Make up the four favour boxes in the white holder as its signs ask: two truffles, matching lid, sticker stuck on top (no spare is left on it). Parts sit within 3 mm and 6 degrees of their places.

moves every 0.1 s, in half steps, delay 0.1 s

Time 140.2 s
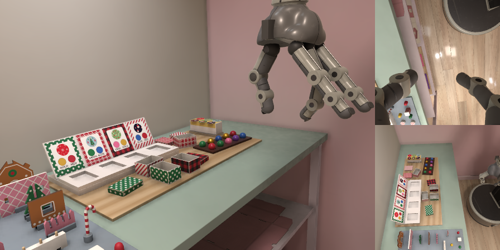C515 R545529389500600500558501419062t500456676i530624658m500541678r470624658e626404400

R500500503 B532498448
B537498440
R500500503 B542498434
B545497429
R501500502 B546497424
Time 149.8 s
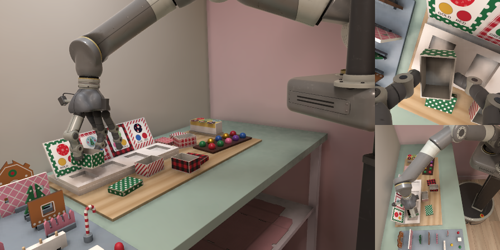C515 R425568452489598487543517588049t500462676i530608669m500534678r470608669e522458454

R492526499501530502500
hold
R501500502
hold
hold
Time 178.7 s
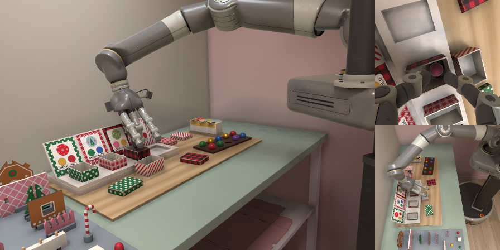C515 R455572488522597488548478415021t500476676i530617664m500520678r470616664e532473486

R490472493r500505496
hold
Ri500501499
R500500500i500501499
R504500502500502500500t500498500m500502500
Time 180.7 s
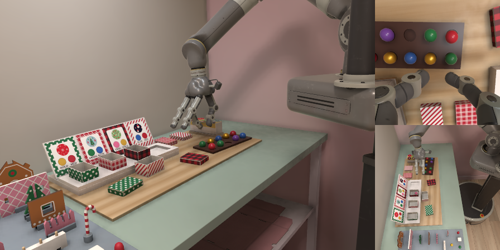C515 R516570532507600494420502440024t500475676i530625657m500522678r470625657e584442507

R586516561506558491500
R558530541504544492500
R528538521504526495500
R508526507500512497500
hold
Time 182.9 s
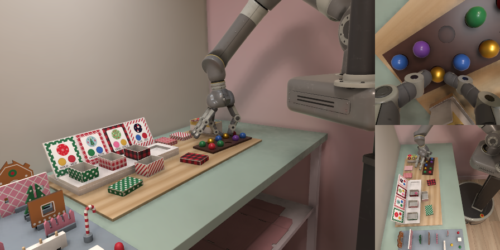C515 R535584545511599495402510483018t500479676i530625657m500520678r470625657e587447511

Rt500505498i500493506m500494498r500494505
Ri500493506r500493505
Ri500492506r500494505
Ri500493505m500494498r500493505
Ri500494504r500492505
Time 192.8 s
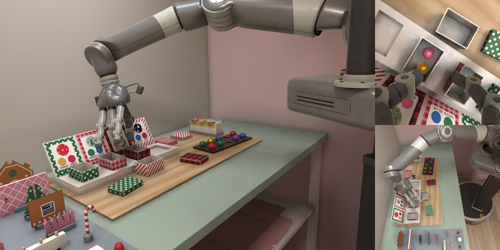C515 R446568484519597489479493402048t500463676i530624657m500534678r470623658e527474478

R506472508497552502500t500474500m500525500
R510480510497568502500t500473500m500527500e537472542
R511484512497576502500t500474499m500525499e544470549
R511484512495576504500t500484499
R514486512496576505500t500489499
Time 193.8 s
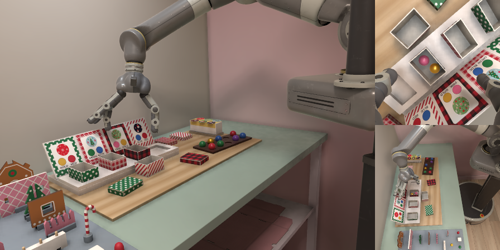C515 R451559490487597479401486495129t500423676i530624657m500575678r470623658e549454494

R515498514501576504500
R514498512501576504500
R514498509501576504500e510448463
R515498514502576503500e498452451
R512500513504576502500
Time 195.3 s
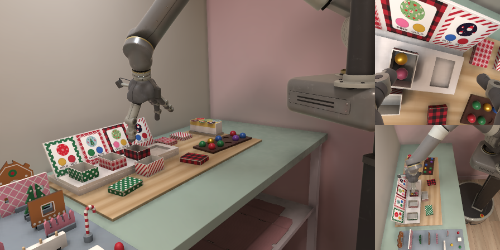C515 R461563501496595532553475581130t500422676i530624657m500575678r470623658e537434452

R500526503503548498500
R500518500502526499500
hold
hold
hold
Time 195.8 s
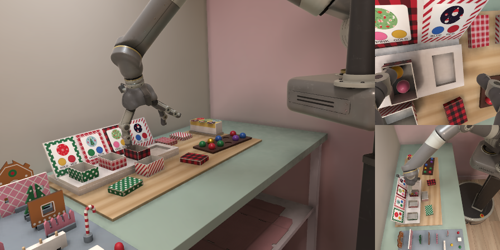C515 R461567501507594533575473561130t500422676i530624657m500575678r470623658e529443448

hold
R501504502
R504508502
R504512502499500498500
R504512502
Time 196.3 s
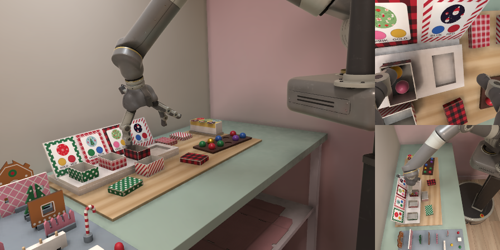C515 R461568502507594533574473561130t500422676i530624657m500575678r470623658e529443449

R503510500
R503510500
R500510500
R500508500
R501504502
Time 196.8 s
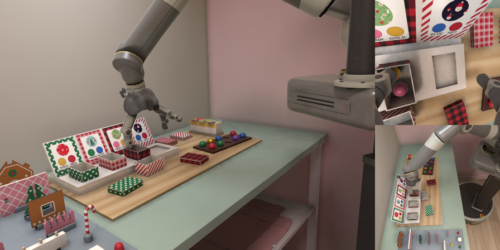C515 R462571502508594533574473561130t500422676i530624657m500575678r470623658e528445449

R504502502
R505500504
R506500505
R506500505
R505500504
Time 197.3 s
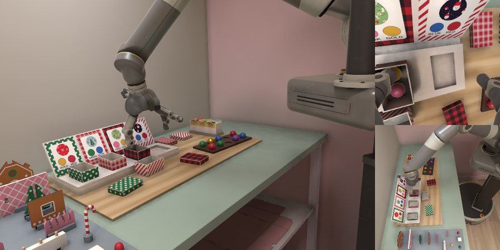C515 R463572503508594533574473561130t500422676i530624657m500575678r470623658e528444450

hold
hold
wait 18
R501492502502500499500
R502482499
R505464494
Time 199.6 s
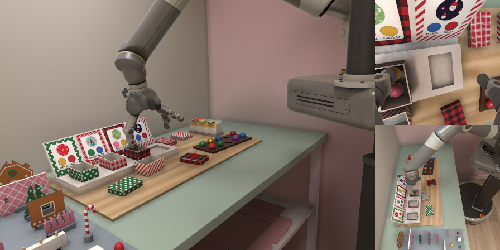C515 R463571503508594533574472561130t500422676i530624657m500575678r470623658e529444450

R510454490
R508468494
hold
R501500502
hold
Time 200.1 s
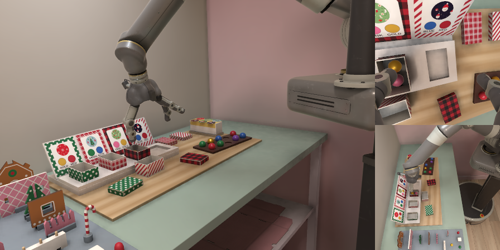C515 R465564502508594533574472561130t500422676i530624657m500575678r470623658e532439448

R504498499500494500500t500506500m500495500
R514504495498468501500t500514500m500487500
R527508492494442502500
R534508489492428499500m500487500
R536508491492424499500m500487500
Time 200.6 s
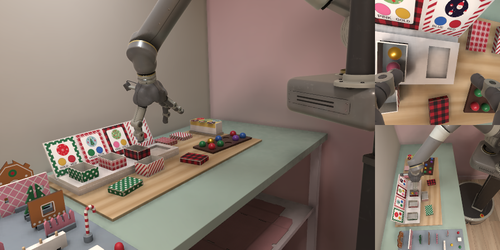C515 R469565501498595532552474581107t500434676i530624657m500564678r470623658e536434450

R533510490492424499500t500503500m500487500
R533508490490424497500t500506500m500488500
R533508490492424496500t500509500m500495500e556488578
R531510492494424495500t500510500m500495500
R531510492492426493500t500510500m500495500
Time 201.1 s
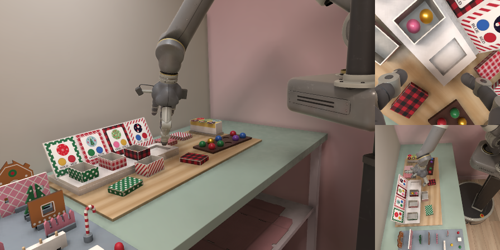C515 R477567497482597517481479596085t500441676i530624657m500549678r470623658e551426465

R530508493494426492500t500509500
R531510494496424491500t500504500m500499500
R531510492496424491500t500502500i500499501m500494500r500499500
R530510490497424492500t500503500i500500499m500499500r500501499
R528510491500424493500t500502500m500498500
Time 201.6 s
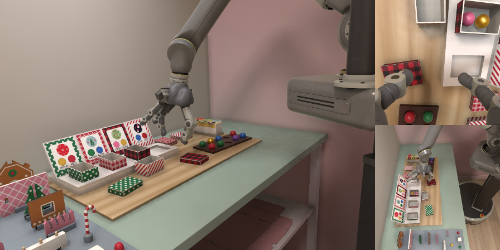C515 R486570494483599501420486559071t500449676i530624657m500543678r470621660e563429484

R528510491501424492500t500505500i500497502m500496500r500501499
R530510490503424490500t500501500i500503497m500501500r500504496
R529510488504424492500t500503500i500503497m500502500r500504496e513520530
R529510488504424492500i500507494e511518524
R530512490505424494500
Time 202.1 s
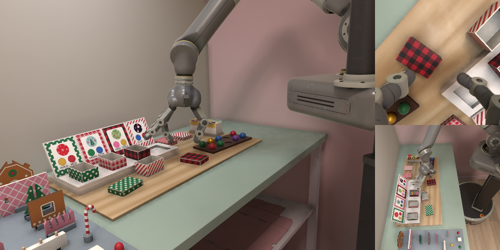C515 R494572491493600495401492489067t500452676i530619662m500543678r470620661e569434494

R527514490506424495500i500504497
R523518490506424495500i500503497
R518524491508426497500
R514530492506436498500
R509530496506448498500
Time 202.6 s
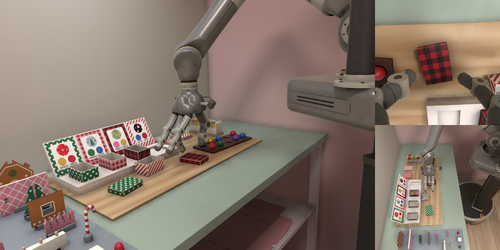C515 R500577489499600498429498430067t500453676i530624658m500544678r470621661e569437497

R504518499504470499500
hold
hold
R500500500
hold
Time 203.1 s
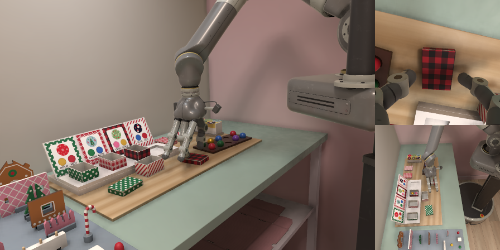C515 R501581489500600501448501414067t500453676i530625657m500544678r470621661e567439497

R500508500
R500520500
R500526500498502501500
R500522500
R502514499
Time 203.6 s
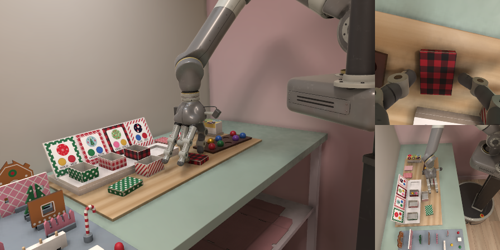C515 R501586489500600500447500415067t500453676i530625657m500544678r470621661e565441498

hold
R500502500
R500500500
hold
Rt500509500m500492500r500504496
Rt500502500m500498500
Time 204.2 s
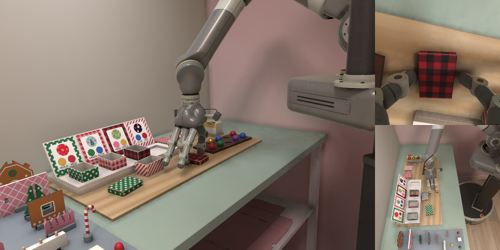C515 R501587488500600500447500415067t500454676i530625657m500544678r470621661e564442498

Rt500505499i500496504m500493499r500502499
Rt500505500i500500501m500495500r500504496
hold
Rt500500501m500500501
Rt500502499m500496499r500500501
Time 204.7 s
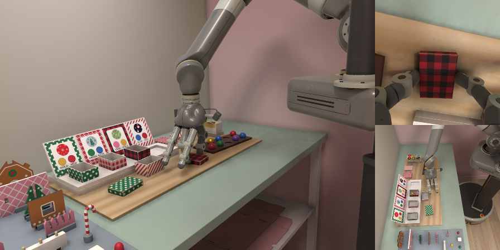C515 R501587488500600500447500415054t500460676i530624658m500537678r470623658e565442498

Rt500504499i500496503m500491498r500494505
R500488500i500492507r500493506
R500468500t500506499i500491507r500492506
R497446500500506500500i500494505m500492499r500492506
R490430500500514500500i500495503r500492506e528464487
R482432499500534497500i500494504r500492505e515470484
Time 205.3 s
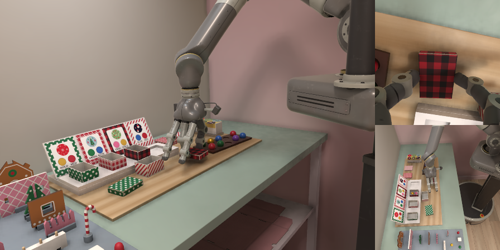C515 R501580488500600500446500416053t500460676i530613666m500536678r470615664e567438497

R476452501500558497500r500492505
R468472501500572497500i500494504r500492505
R464480502498578497500r500492505
R461486502499578498500r500492504
R461490502499576498500
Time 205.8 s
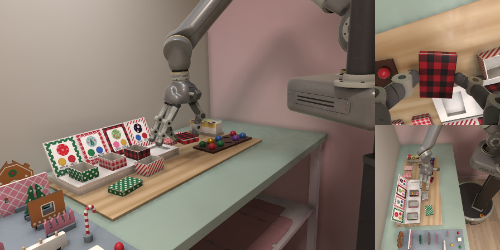C515 R493568488502600500410501457053t500460676i530606672m500536678r470603672e566433491

R459492498499576498500
R460496500499576498500
R458498501499576498500
R460498500497576500500
R460498500497576500500e476514491
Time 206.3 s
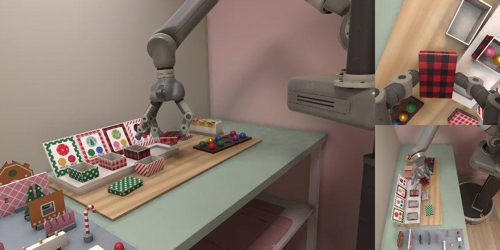C515 R482566489503600497404504529053t500460676i530604672m500536678r470597675e557435486

R461500502498576501500e476514491
R461500502498576501500e475512486
R460500500498576501500e475510484
R460500500498576501500e475508484
R460498503498578501500
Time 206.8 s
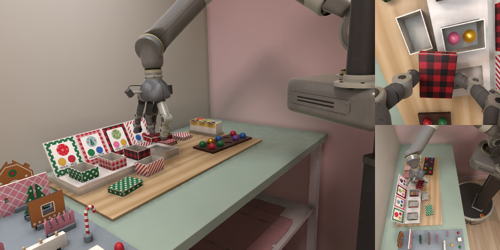C515 R471566489499600493450505586053t500460676i530604672m500536678r470598675e550438483

R460498500498578501500
R462500499498576501500
R460502500498576504500
R461504502498578504500
R467514500500572503500
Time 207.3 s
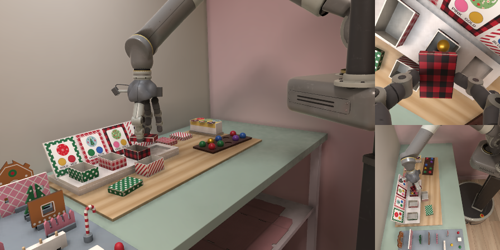C515 R460566489494600494522508597053t500460676i530604672m500536678r470598675e543440476

R477526500501562502500
R487526500501544502500
R496512501500520503500
hold
R503498500500500500500
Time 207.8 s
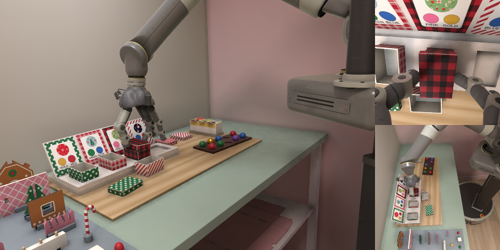C515 R454571489490599497565509576053t500460676i530604672m500536678r470598675e538443471

hold
R500500500
R501500502500500497500
R504502502498502494500
R504504499498502494500
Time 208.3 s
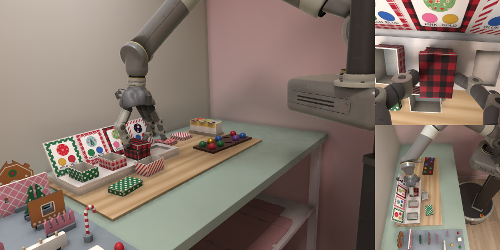C515 R454571489491600497565508576053t500460676i530604672m500536678r470598675e537443471

R503504500
R500504500
R496504498
R494506499500498497500
R494508499504500492500e485520496
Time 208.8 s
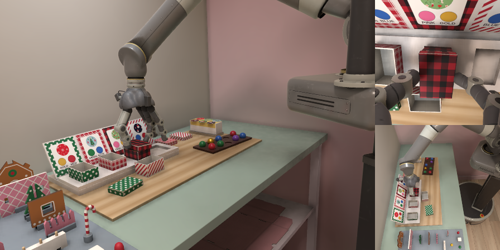C515 R454572489493600496566507575053t500460676i530604672m500536678r470598675e536445471

R496510498504500489500e481524492
R496510498503500490500
R500510500501500492500
R500510500501500494500
R503512500
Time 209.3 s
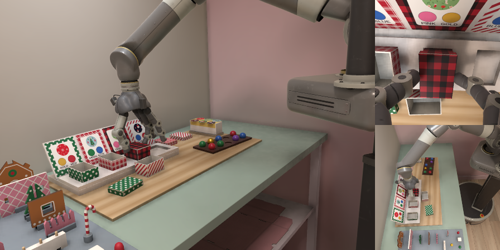C515 R453575489502600499566500575053t500460676i530604672m500536678r470598675e532451469

R503510500
R501508502
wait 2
R500502500t500505499
Rt500502500m500497500
R500500500t500499500m500501500
R502496499t500498500m500502500
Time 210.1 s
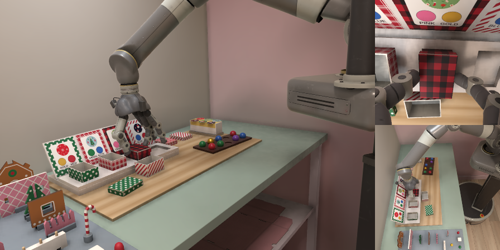C515 R454576489503600499566499575053t500460676i530604672m500536678r470598675e531452469

R504478495t500497500m500503500
R509460486500498500500t500496500m500504500
R527456460501494502500t500490500i500508494m500511500r500511494
R544466435500492503500t500487500i500512492m500514500r500519489
R551488424500492503500i500516488r500520488
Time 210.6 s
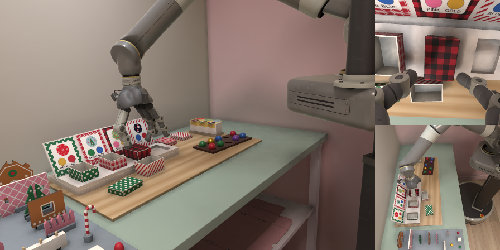C515 R458569483502600499564500577068t500453676i530607670m500544678r470603672e534445466

R549512428501492502500i500513490r500515490
R533534450500492500500i500506495m500503500r500509492
R515542476500496500500i500505496r500505495
R505530494i500505496r500505496
Rr500505496
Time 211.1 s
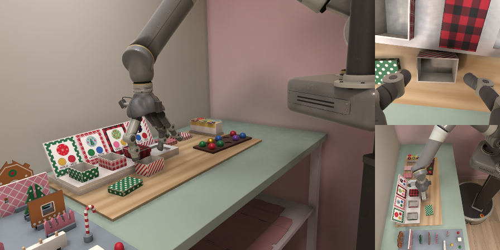C515 R467575469500600500559500581085t500445676i530621660m500553678r470619662e538437460

hold
Rr500504496
R500502503i500501499r500502498
R500516500500498500500r500501499
R500530500
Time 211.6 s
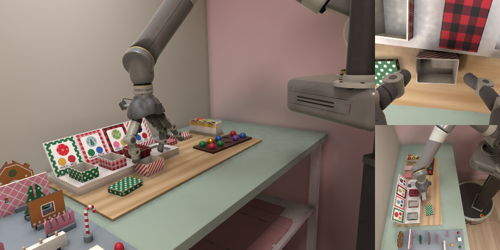C515 R467576469500600500559500581085t500445676i530624657m500553678r470625657e537437460

R501532502
R501524502
R502512499
R500504500
hold
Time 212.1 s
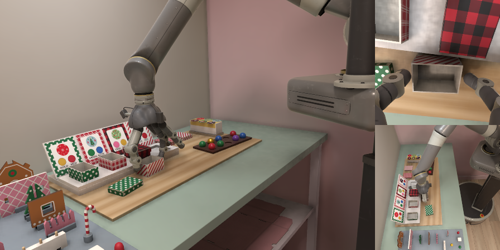C515 R467582469500600500559500581085t500445676i530625657m500553678r470625657e534441461

hold
R500498500t500504500m500496500
Rt500505500m500495500
Rt500504500i500497502m500495500r500497502
Rt500503500i500500499r500499500
Rt500505500i500501499m500495500r500501499
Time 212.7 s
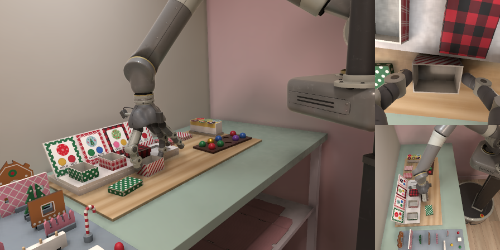C515 R467582469500600500559500581077t500448676i530623658m500549678r470623658e534441461

Rm500495500
Rt500505500m500495500
Rt500502500i500498502r500498502
R500496500t500503499i500493506m500495499r500494506
R500478500i500493506m500494499r500493506e511488504
R501458502500504500500t500504499i500492506r500492506e520474503
R503438508498522501500t500504500i500492506r500494505
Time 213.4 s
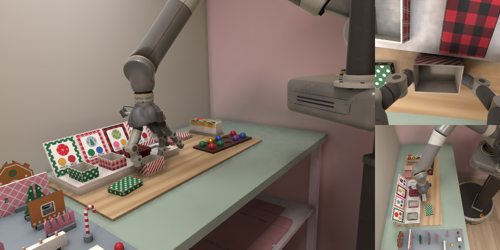C515 R467581469500600500559500581072t500451676i530621660m500547678r470622659e535440461

R501426512497542500500i500492506r500493505
R502426523496556498500i500493505r500493505
R504434535496564498500r500497502
R507452552494568499500i500497502r500497502
R508472567496570501500
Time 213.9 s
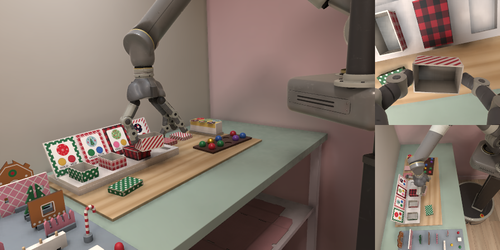C515 R467562475500600498586502550072t500451676i530610668m500546678r470611668e542430459

R508498574496568501500
R507516575497568502500
R509528576497568502500e496520528
R510532573497568502500e494522529
R509534568498568504500
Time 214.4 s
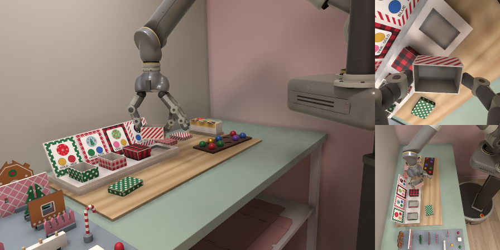C515 R469562494496600495599504485072t500451676i530608669m500546678r470609669e543432464

R507538562498564504500
R506544541500552503500e475526494
R504544522501536502500e471524482
R501526504501518502500e484512485
hold
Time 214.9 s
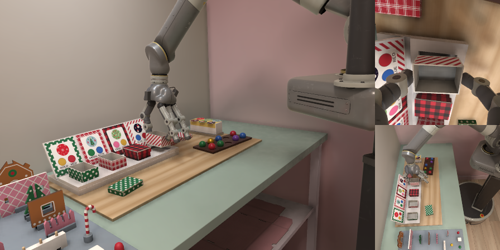C515 R471573508491600496577505436072t500451676i530608669m500546678r470609669e538440466

hold
hold
hold
R500500500
R498502501
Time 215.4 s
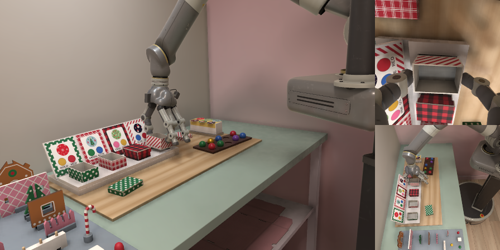C515 R471574508490599497576506435072t500451676i530608669m500546678r470609669e537440465

R494504499501498502500
R493504498e489506488
R498504497e488506484
R502504499e492504489
R506504501e494502492
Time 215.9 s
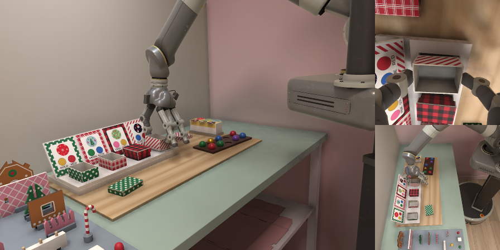C515 R470575508490599497576506436072t500451676i530608669m500546678r470609669e536441464

R506504501500500497500e490506490
R500508500501500492500e482516483
R494510499503500488500e473526478
R494510499505500486500e471528472
R493506498504500489500e477524472
